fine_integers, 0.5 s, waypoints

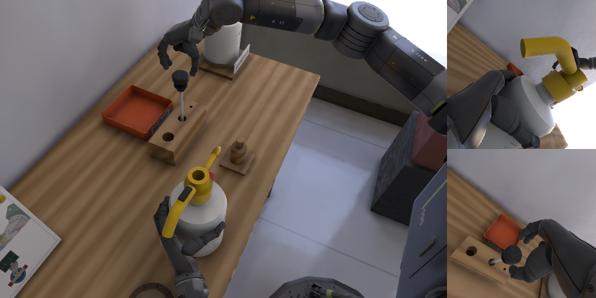R 689 -183 256, 0 0 -100, 100 6 0, 55, tips 15 13 124, 24 83 125, 6 83 125, -10 40 65, -21 39 59. L 488 94 132, 5 -100 0, -100 -5 -1, 96, tips 15 18 119, 21 -114 119, 5 -114 121, -12 -113 119, -28 -106 101. Base. Camera 299 421 821, 24 -58 -78, -89 -45 6
68857,-18279,25600,21583,22818,-75,5465,1535,1330,12410,2379,8285,12534,598,8305,12514,-971,4014,6545,-2112,3893,5935,48768,9434,13173,12387,-11962,12499,9600,1451,1843,11945,2111,-11399,11910,452,-11370,12088,-1228,-11252,11903,-2845,-10584,10131,0,0,0

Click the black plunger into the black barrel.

68857,-18279,22800,21453,22879,22,5605,1535,1130,12410,2379,8274,12534,598,8206,12514,-972,4014,6661,-2112,3893,6035,48768,9485,13195,12377,-11936,12493,9600,1318,1457,12042,2141,-11226,12029,491,-11200,12123,-1143,-10874,12040,-2887,-10588,10124,0,-38,1
